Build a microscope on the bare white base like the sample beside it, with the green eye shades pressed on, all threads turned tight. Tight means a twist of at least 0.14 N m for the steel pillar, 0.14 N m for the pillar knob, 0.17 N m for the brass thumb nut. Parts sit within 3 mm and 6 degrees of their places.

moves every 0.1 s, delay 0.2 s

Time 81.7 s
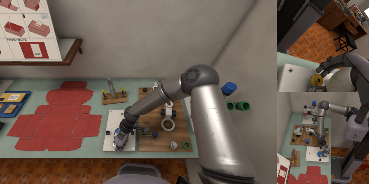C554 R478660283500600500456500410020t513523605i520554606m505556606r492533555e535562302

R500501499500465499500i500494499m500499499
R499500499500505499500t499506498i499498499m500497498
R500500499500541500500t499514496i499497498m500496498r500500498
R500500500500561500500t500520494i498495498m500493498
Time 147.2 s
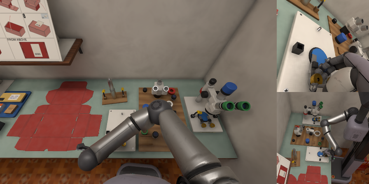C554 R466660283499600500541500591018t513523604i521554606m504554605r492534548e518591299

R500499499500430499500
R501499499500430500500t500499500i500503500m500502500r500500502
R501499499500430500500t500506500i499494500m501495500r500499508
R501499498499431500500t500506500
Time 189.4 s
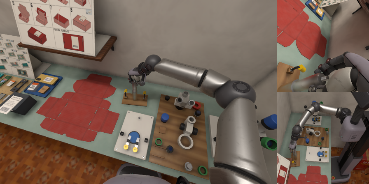C554 R490626357500600500417500556019t513521605i520553606m505553606r492534555e566571297

Rt502523492i498488495m499489495
Rt502521493r500500498
Ri498488496r500500498
Rt502522493r500500498
hold
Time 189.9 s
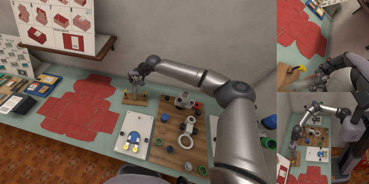C554 R490626357500600500417500556017t512523604i520552606m504553605r492534551e566571297

Rm501489496r500500498
hold
R500496499
R500492499r500501498
R499487499
R499483499
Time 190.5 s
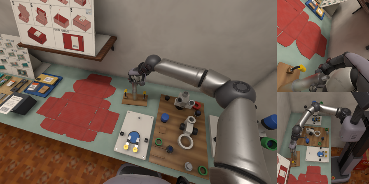C554 R490626357500600500417500556017t513523605i520552606m506553606r492534549e566571297

R499482498
R499481499r499501499
R499484499
hold
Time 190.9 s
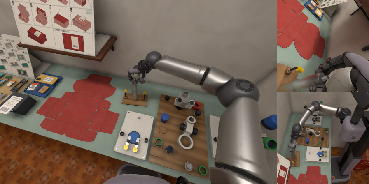C554 R490621357500600500417500556017t513523605i520552606m506553606r492535547e566568297

hold
hold
hold
R499493498500496500500e501506500
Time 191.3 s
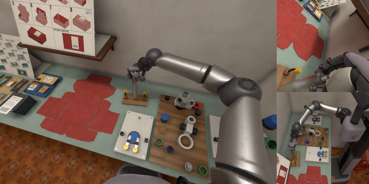C554 R490619357500600500417500556017t513523605i520552606m506553606r491536547e566567296

R499488497500491500500e499504501
R500483496500486500500e499504501
R500481493500483500500
R501479489500480500500
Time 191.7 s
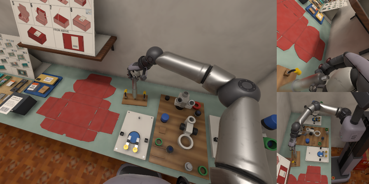C554 R490616356500600500413500549017t513523605i520552606m506553606r491536547e566568297

R502480485500478500500
R503481482500476500500
R503483479500476500500
R503485477500476500500
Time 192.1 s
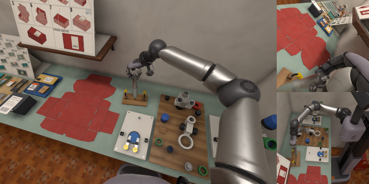C554 R491610352500600500403500525017t513523605i520552606m506553606r491536547e566568296

R504488476500476500500
R504490475500476500500e503505499
R504492475500476500500
R504493474500476500500
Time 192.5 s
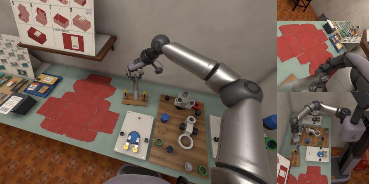C554 R493606345500600500400500497017t513523605i520552606m506553606r491536547e568569296

R504494474500476500500
R504496474500476500500
R504498474500476499500
R504499474499476499500
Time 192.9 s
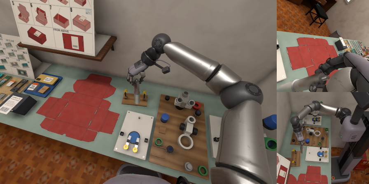C554 R495605337500600500405500469017t513523605i520552606m506553606r491536547e569570295

R504501474499476500500
R503504474500475500500e500508500
R503507475500476500500
R503510478500476500500
